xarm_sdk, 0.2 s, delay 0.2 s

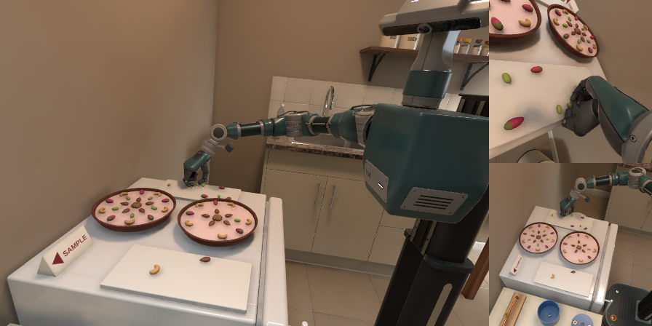R 619 -283 9, -1 -2 -100, 68 73 -2, 8, tips 18 31 106, 18 63 108, 6 44 74, -10 40 66, -21 39 59. Base. Camera 369 579 432, 7 -94 -33, -99 -11 9
arm.set_servo_cartesian([618.5, -282.6, 9.3, -178.9, 0.6, 137.3])
arm.set_gripper_position(69)
arm.move_thumb(17.6, 30.7, 106.4)
arm.move_index(17.7, 63.4, 108.0)
arm.move_middle(6.2, 43.6, 74.1)
arm.move_ring(-10.2, 40.0, 66.0)
arm.move_little(-21.2, 39.0, 59.3)
base.move(0.0, 0.0, 0.0)

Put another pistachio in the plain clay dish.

arm.set_servo_cartesian([618.9, -282.5, 8.5, -178.9, 0.5, 137.3])
arm.set_gripper_position(4)
arm.move_thumb(17.6, 35.7, 106.4)
arm.move_index(18.7, 58.4, 108.0)
arm.move_middle(6.1, 43.9, 74.3)
arm.move_ring(-10.2, 40.0, 65.5)
arm.move_little(-20.9, 38.9, 59.3)
base.move(0.1, -0.1, 0.0)
